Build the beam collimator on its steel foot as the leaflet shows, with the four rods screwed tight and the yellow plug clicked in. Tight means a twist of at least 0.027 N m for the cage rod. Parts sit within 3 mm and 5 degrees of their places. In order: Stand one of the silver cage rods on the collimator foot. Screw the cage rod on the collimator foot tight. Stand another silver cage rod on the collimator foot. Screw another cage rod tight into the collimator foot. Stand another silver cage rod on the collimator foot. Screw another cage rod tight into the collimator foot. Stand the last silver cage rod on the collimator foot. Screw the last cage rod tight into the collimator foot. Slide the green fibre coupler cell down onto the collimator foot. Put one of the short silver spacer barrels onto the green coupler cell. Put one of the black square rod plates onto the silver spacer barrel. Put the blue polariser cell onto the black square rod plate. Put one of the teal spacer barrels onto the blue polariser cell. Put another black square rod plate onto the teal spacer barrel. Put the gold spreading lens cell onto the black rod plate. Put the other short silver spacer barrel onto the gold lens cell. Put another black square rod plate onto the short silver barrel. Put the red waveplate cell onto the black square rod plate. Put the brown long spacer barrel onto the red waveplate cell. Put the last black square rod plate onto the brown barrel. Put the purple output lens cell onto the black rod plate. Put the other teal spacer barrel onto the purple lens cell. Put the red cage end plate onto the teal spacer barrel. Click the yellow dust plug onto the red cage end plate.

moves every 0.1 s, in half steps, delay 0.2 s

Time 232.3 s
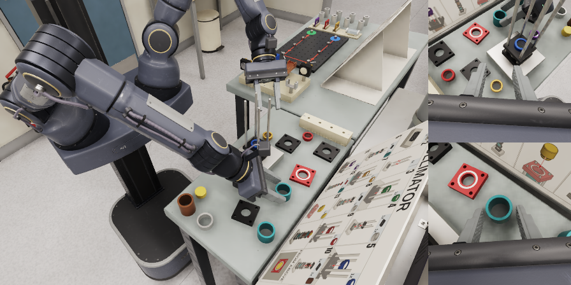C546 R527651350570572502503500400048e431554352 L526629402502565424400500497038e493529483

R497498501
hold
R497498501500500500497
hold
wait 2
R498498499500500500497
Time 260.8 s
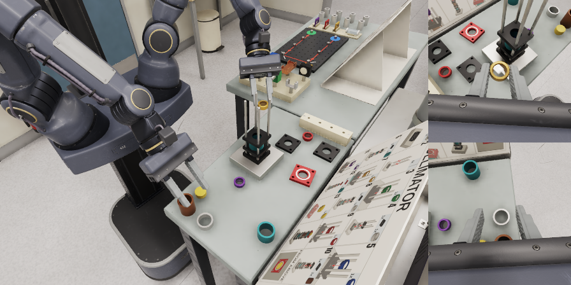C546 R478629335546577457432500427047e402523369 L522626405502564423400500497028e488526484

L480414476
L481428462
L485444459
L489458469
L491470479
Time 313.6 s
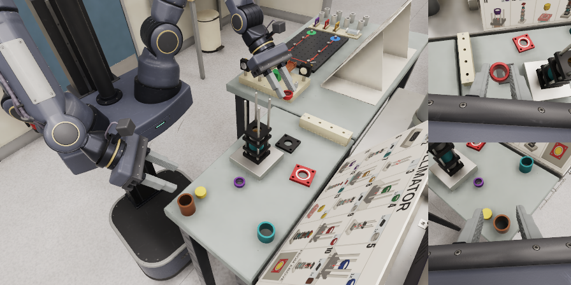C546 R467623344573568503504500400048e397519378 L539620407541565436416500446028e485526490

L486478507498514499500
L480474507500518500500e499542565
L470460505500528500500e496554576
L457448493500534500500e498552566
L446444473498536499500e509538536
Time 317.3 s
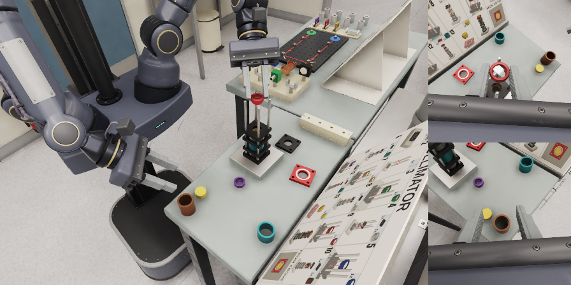C546 R467623344573568503504499400048e397519378 L515601380500564423400500500028e498538497

hold
hold
hold
hold
L497494501
L497490501
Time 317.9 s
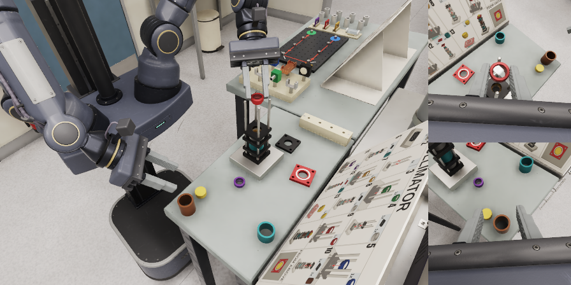C546 R467623344573568503504499400048e397519378 L515601380501564423400501500028e497537497

L499488502
L497490501
L497494501
hold
L497498501
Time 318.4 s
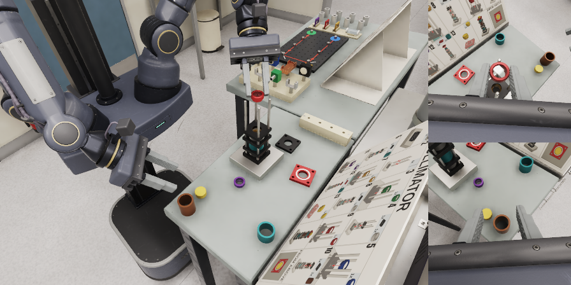C546 R467623344573568503504500400048e397519378 L515599380501564423400500500028e497537497

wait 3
L497500501
L497504501
L497506501
L497506501
L497506501
L497506501
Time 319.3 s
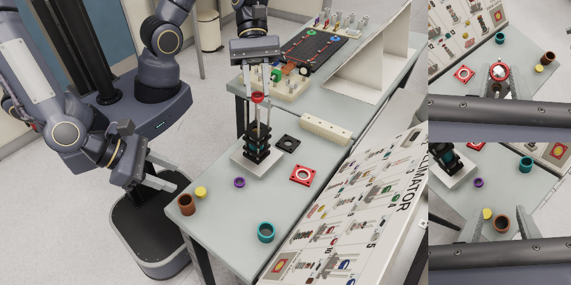C546 R467623344573568503504500400048e397519378 L515600380501564423400500500028e497537497

L497506501
L497508501
L497508501
L497506501
L497506501
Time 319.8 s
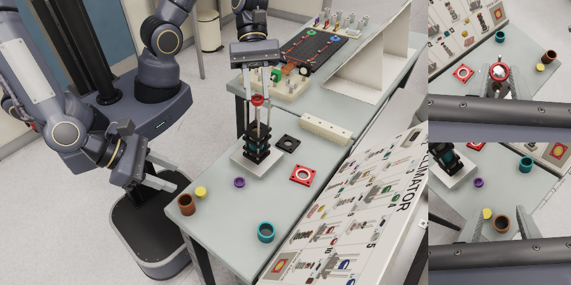C546 R467623344573568503504500400048e397519378 L515602380501564423400500500028e498538497

hold
hold
hold
L497510501
L497524501
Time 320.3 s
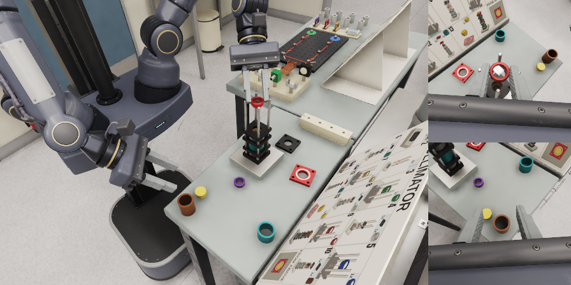C546 R467623344573568503504500400048e397519378 L515604380501564423400500500028e498538497

L497538501
L496548500
L497552501
L497548501
L497540501
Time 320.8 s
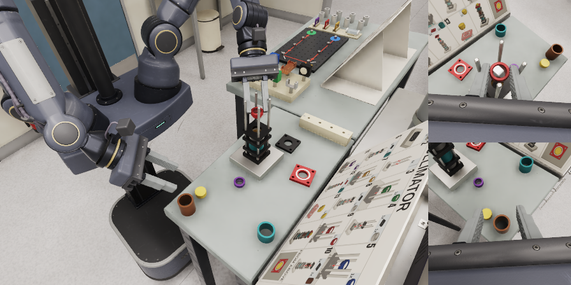C546 R467623344573568503504499400048e397519378 L515613380501564423400500500028e502540495

L497532501
L497522501
L497512501
hold
L497500501
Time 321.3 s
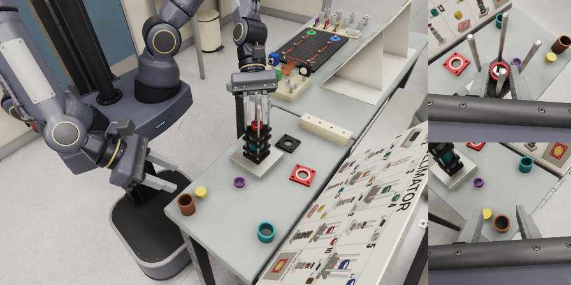C546 R467623344573568503504499400048e397519378 L515622380501564423400500500028e506543491

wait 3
L497498503
hold
hold
L497498501
hold
hold
L497500501
hold
L497502501
L497504501
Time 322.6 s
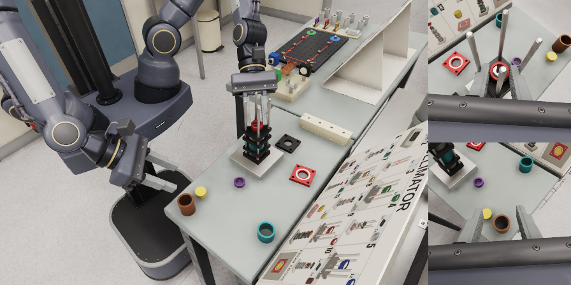C546 R467623344573568503504500400048e397519378 L515623380501564423400500499028e507543491

L497504501
L497504501
hold
hold
hold
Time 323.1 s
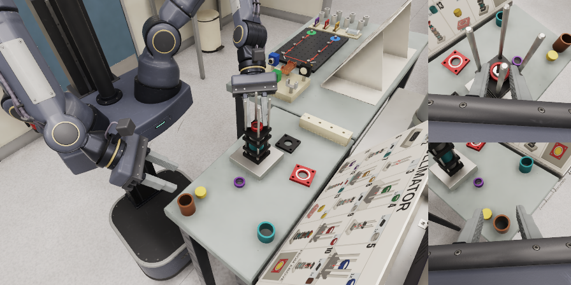C546 R467623344573568503504500400048e397519378 L515624380501564423400500500028e507543491

L498498499500500500514
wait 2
L497498501
hold
L495498502500502500495
hold
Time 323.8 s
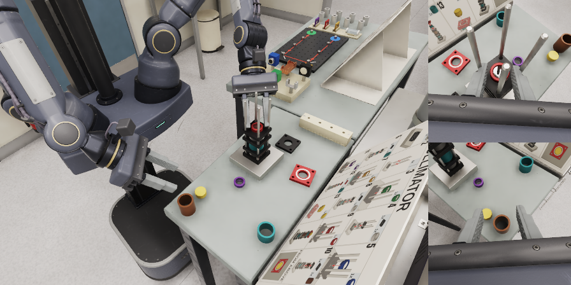C546 R467623344573568503504500400048e397519378 L515624380501564423400500499035e507543491

hold
hold
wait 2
L497498503
L497498507
L497498512
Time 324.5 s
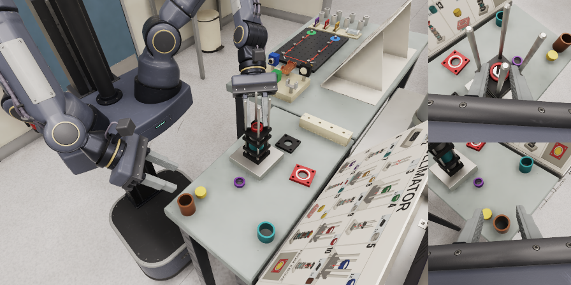C546 R467623344573568503504500400048e397519378 L515624380500564423400500500030e507544491

L496498514
L497498501
hold
hold
hold
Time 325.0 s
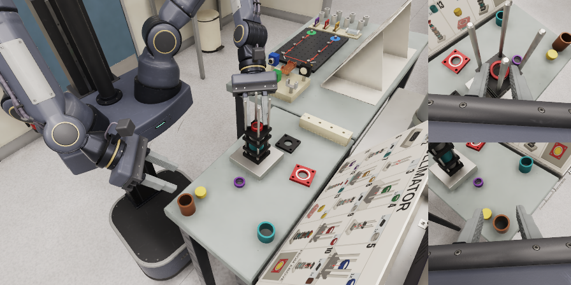C546 R466623344573568503504499400048e397519378 L515624381500564423400500500030e507544492

hold
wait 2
L497498503
L497498507
L498498510
L498498510
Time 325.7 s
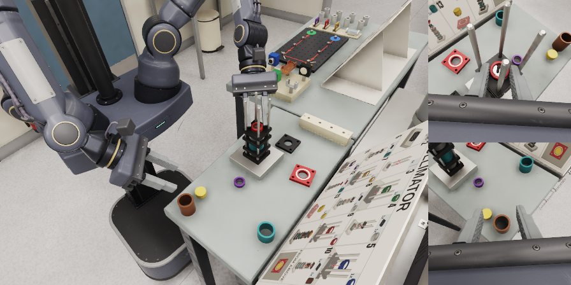C546 R467623344573568503504500400048e397519378 L515624381500564423400500500030e507544492

L498498510
L496498509
L498498506
hold
hold
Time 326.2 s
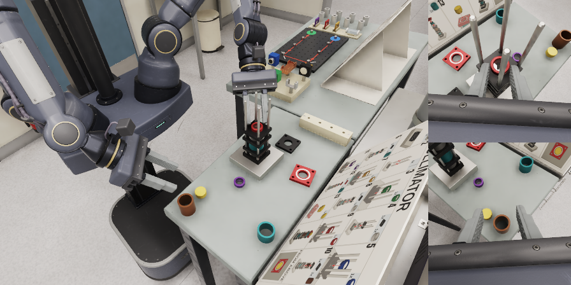C546 R467623344573568503504500400048e397519378 L515624384500564423400500500030e506545495

L497498503
L496496514
L497494527
L496488540
L501482550
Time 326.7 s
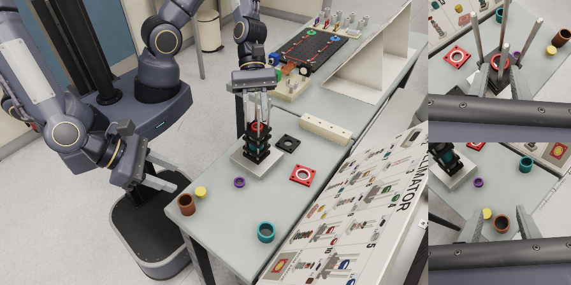C546 R467623344573568503504500400048e397519378 L515623386500564423400500500030e506545496

L517486562502496501500
R497500501 L539494567504494500532
R498512499 L560504564506492500500e482528549
R498524499 L570510560506492500500
R498540499 L572512556506490500500
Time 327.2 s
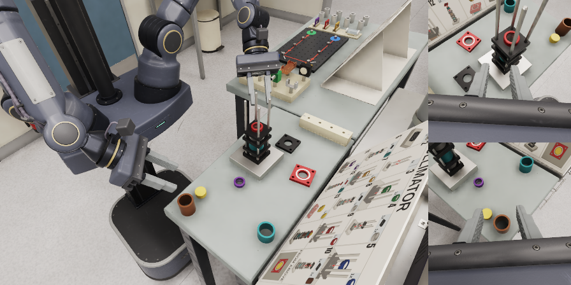C546 R467623344573568503504499400048e397519378 L521621400503566425400500497030e498547510

R497546501 L563512551506492500500
R496544500 L551510539506494500500
R497534501 L539506532504494500500e501510507
R496522500 L526502522e500508506
R497512501 L513502514503496499500e501506503
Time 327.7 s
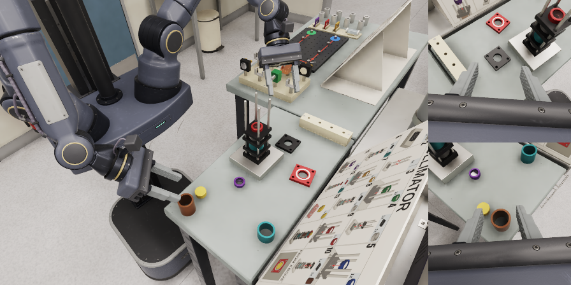C546 R467634344573568503504499400048e407524374 L539624413507570429401500490062e497554517

L506500507e502502501
Le501500498
hold
hold
hold
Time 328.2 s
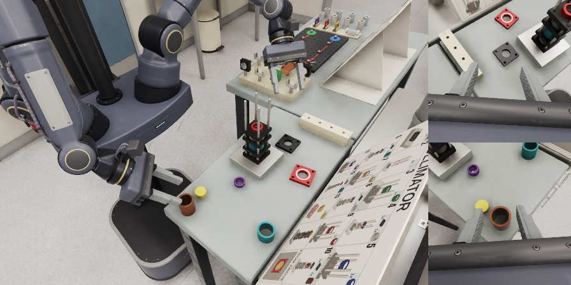C546 R467637344573568503504500400048e411526372 L542625416509571430401500488062e497555518

hold
R497514501
R496530500
R496536498
R498536499
R497532501e536526491
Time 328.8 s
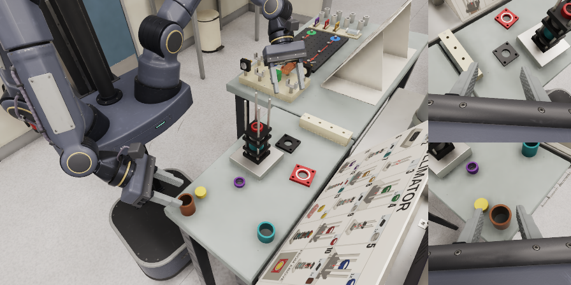C546 R467640344573568503504499400048e414528371 L542625416509571430401500488062e497555518

R496524500
R496516500
R497510501
hold
hold
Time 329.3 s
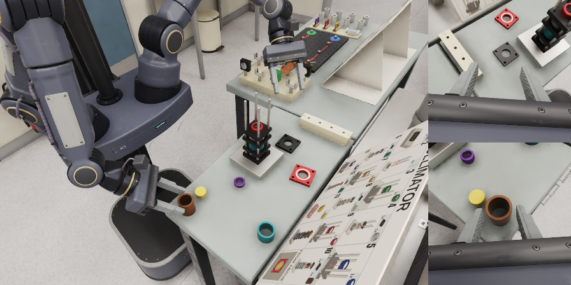C546 R467648344573568503504500400048e421534368 L542625416509571430401500488062e497555518

R498498499
hold
R498498499500500500497
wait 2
R496498500500500500497
R496500500500500500497
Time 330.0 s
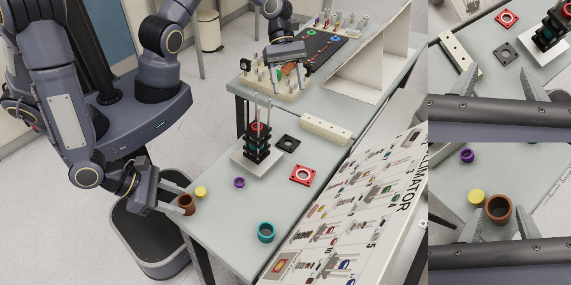C546 R467648344573568503504500400048e422534368 L542625416509571430401500488062e497555518

hold
R498498499500500500497
R498498499
R497498501501500498497
hold
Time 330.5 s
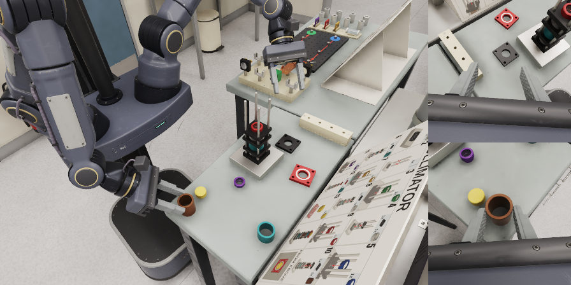C546 R467648343573568503504500400039e422534368 L542625416509571430401500488062e497555518

R497500501500500500497
hold
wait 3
R497482501
R498462504
R499442513
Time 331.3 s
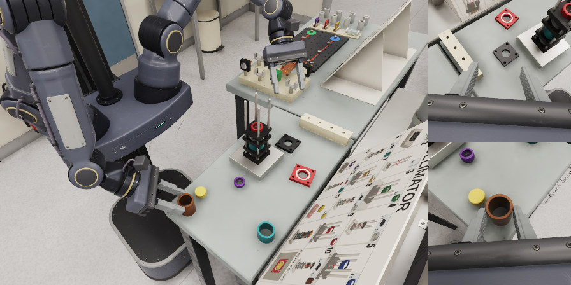C546 R467648344573568503504500400039e422534368 L542625416509571430401500488062e497555518

R498428525499500497500e433446541
R501420539e421446549
R505418550501500498500e408448548
R510416554502502496500
R513420556500502496500
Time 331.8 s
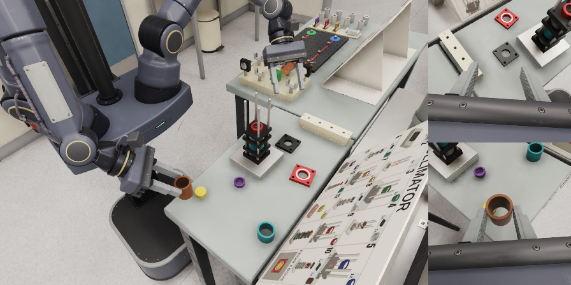C546 R467635347574567502504499400039e406523377 L542625416509571430401500488062e497555518

R519420558500500496500
R526426557
R537426557502500496500
R546430556500502494500
R552438552e494496534
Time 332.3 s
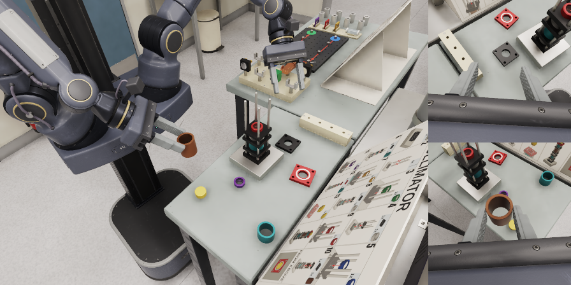C546 R472612364576566502503499400039e381515384 L542625416509571430401500488062e497555518

R560442549502500496500e516496550
R563450542502500496500e530498556
R558460533502502496500
R548468525500502496500
R538474518
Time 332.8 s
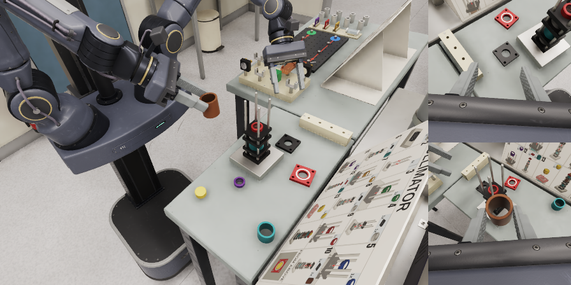C546 R488596377578563502502500400039e381514395 L542625416509571430401500488062e497555518

R524482510
R514490508501500498500
R505494504
hold
hold
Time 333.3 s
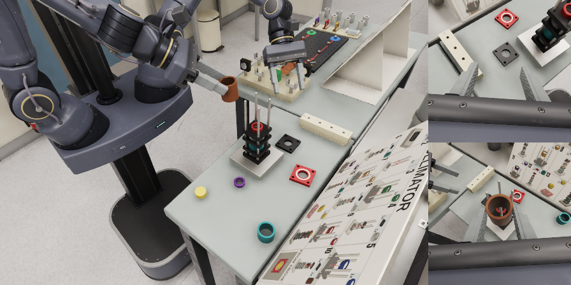C546 R497591381579562501502499400039e387515402 L542625416509571430401500488062e497555518

hold
R513500499
R532500501
R548502501
R549504501
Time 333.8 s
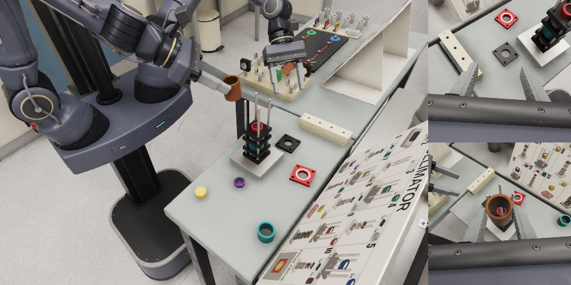C546 R500590381579561501502500400039e388515403 L542625416509571430401500488062e497555518

R545512502
R535520500
R518532499
R504540500
R496536500
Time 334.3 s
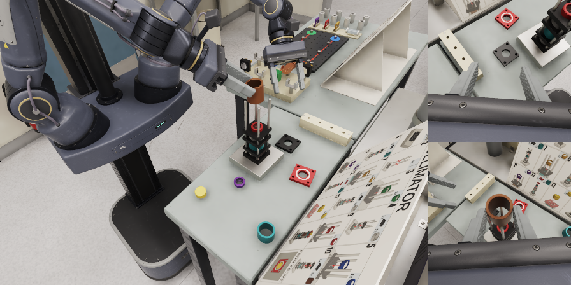C546 R512595381579561501502500400039e401518404 L542625416509571430401500488062e497555518

R496528500
R496520500
R496512498
hold
hold
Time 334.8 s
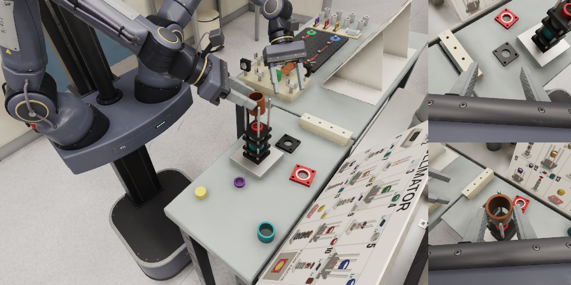C546 R513603381579561501502500400039e405520397 L542625416509571430401500488062e497555518

hold
R497500501
Re504502510
R497502501
R497504501
R496508500
